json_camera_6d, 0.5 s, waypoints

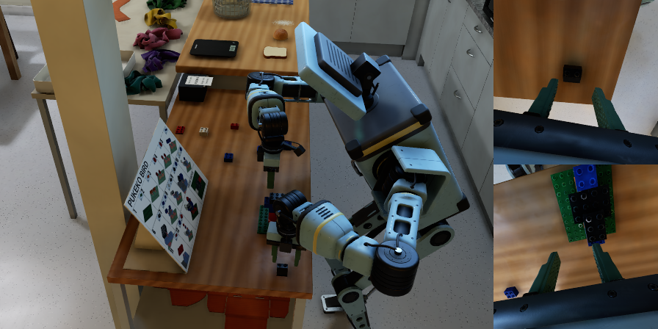R 77 45 1576, -1 78 62, -9 62 -78, 49. L 112 273 1429, -1 79 62, 98 14 -16, 52. Base. Camera 1164, 1 -78 -62
{"right": {"position": [0.077, 0.045, 1.576], "rotation": [0.996, 0.066, -0.065, -0.092, 0.620, -0.779], "gripper": 0.049}, "left": {"position": [0.112, 0.273, 1.429], "rotation": [0.212, -0.603, 0.769, 0.977, 0.141, -0.159], "gripper": 0.052}, "base": [0.000, 0.000, 0.000]}

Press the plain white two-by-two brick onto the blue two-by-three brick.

{"right": {"position": [-0.004, -0.045, 1.693], "rotation": [0.996, 0.062, -0.059, -0.085, 0.625, -0.776], "gripper": 0.052}, "left": {"position": [0.109, 0.281, 1.441], "rotation": [0.211, -0.604, 0.768, 0.977, 0.143, -0.157], "gripper": 0.052}, "base": [0.000, 0.000, 0.000]}
